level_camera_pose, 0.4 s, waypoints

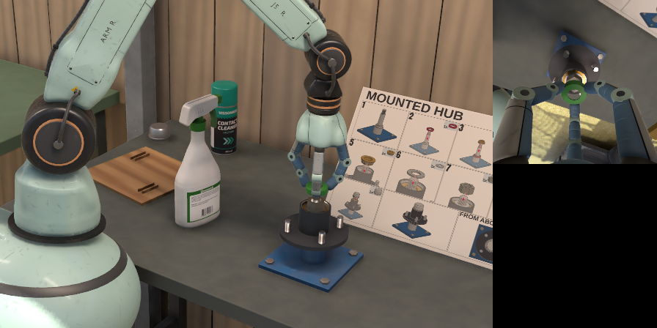R 149 687 1353, 0 100 0, 78 0 -62, 34, tips 0 -26 145, 20 12 145, -22 12 146. Base. Camera 856, 1 43 90, 100 -2 0
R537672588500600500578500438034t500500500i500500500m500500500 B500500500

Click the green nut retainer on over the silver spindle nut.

R537673588500600500579500438019t500529485i467479476m535479474 B499501500
